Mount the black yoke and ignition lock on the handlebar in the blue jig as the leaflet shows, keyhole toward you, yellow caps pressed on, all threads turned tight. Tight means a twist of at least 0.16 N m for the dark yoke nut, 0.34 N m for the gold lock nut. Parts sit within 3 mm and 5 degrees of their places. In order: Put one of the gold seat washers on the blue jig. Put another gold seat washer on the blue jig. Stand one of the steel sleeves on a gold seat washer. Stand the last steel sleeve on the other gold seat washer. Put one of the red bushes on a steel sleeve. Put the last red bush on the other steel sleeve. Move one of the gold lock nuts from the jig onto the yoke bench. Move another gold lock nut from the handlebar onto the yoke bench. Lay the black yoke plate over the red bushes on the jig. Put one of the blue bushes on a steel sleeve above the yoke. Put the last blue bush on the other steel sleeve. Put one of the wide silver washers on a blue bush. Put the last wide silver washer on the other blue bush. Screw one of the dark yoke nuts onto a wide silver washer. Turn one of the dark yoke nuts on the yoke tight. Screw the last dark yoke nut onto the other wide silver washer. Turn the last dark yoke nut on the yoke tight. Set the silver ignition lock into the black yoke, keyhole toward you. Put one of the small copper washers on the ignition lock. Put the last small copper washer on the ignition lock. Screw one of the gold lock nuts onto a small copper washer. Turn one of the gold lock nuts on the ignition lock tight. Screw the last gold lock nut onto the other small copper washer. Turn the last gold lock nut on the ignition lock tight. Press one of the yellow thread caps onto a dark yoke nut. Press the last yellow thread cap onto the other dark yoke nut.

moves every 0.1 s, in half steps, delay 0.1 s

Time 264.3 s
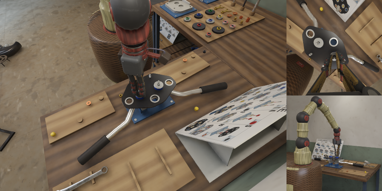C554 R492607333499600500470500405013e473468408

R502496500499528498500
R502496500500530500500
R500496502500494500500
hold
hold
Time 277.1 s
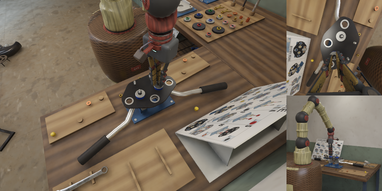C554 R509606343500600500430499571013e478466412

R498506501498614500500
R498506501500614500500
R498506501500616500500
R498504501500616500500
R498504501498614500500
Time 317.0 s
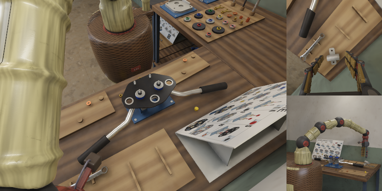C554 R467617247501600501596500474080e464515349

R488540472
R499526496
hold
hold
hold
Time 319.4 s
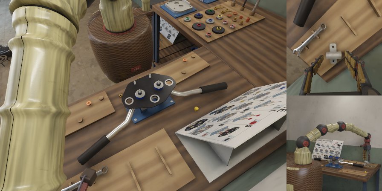C554 R465626243500600500598500481080e463526344

R501508504
R501506504
R501506504
R499506504
R500508502
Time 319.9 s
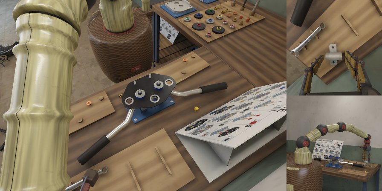C554 R465629243500600500598500481080e463527344

R501508502
R501508504
R501506504
R501506504
R501504504
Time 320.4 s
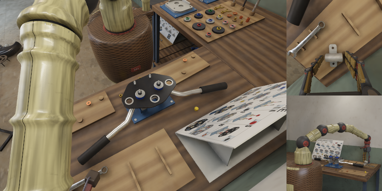C554 R464632243500600500598500481080e463529343

hold
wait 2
R501496504500500500460
R501496504500500500460
R501496502500500500460
hold
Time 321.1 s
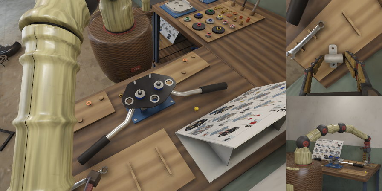C554 R465633243500600500598500481080e463530343

R501496504500500500460
R499496504500500500460
R501496504500500500460
R501496504500500500490
R501496504500500500490
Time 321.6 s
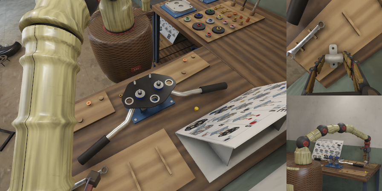C554 R465633243500600500598500481063e463530343

R501496504500500500490
R502484507500498500500
R504458517500492500500
R508436535498482500500
R516434568498464500500
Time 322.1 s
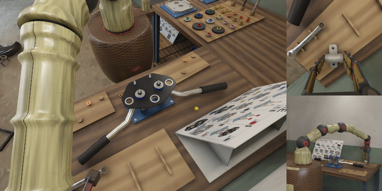C554 R465631244500600501599500484063e463527344

R522446594500448500500
R528454606502440500500
R527458608504438501500
R527462608504436501500
R527462608502436500500
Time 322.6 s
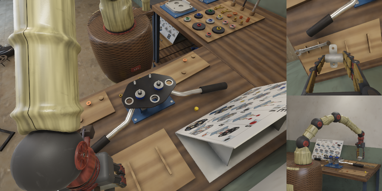C554 R471618266500600499596500527063e466501360

R527460608502436500500
R527458608502438499500
R527460608502438499500
R527460608502436500500
R527460608502436500500
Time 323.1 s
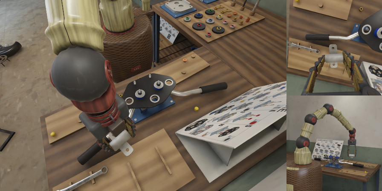C554 R478609293500600499567501574063e468481381

R527460608504436501500
R527460608504436501500
R527460608502436500500
R527460608502438499500
R527462608502438499500
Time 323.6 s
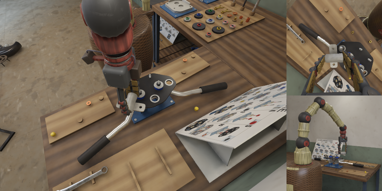C554 R485600321500600499516501599063e470468404

R527462608502436500500
R526474605502438500500
R523504592504444501500
R518532570504456499500
R509542537502476499500
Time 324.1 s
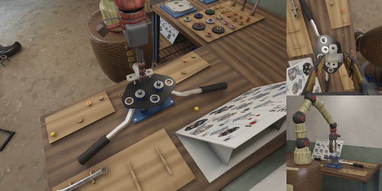C554 R492595347499600499462501593063e469461426

R501534511
R498516501
R496502501500500500500
hold
hold
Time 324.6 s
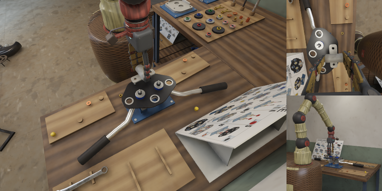C554 R494602352500600500453500588063e470462425

hold
hold
hold
hold
hold
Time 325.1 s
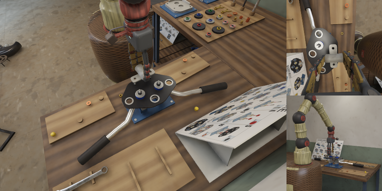C554 R494602352500600500453500588063e470462425

hold
hold
R496498499
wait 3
R498496501
R496498499
R495502497
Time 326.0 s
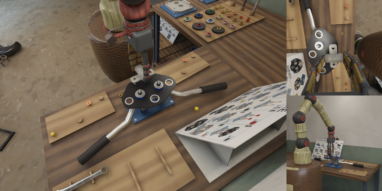C554 R493602352500600500453500588063e470462424

R495506497
R496508499
R498508501
R498506501
R498508501
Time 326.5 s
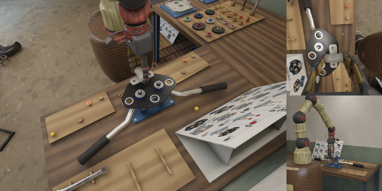C554 R493605351500600500453500588063e470463423

R498510500
R498510500
R498508500
R498508501
R498508501
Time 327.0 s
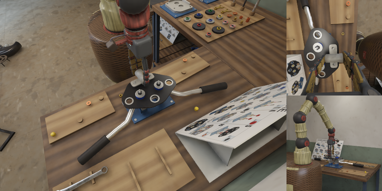C554 R493608351500600500453500588063e471464420

R498506500
R498506500
hold
R498502501
hold
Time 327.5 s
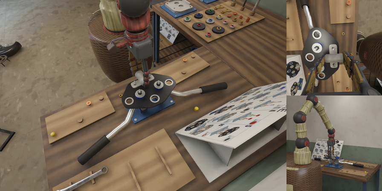C554 R493610351500600500453500588063e471465419

hold
R498496500500500500500
hold
hold
hold
R498496501
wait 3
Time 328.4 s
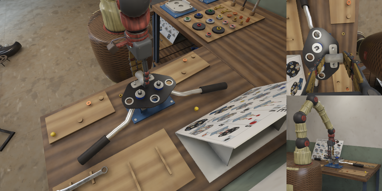C554 R493610351500600500453500588063e471464419

R498498501500500500511
hold
hold
hold
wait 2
R498494501
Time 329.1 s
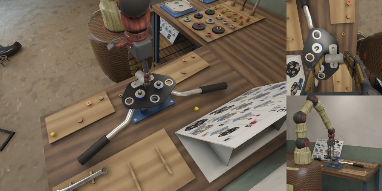C554 R493610351499600500453500588074e471464419

R498478501
R498458501
R498450501
R498458501
R498474500
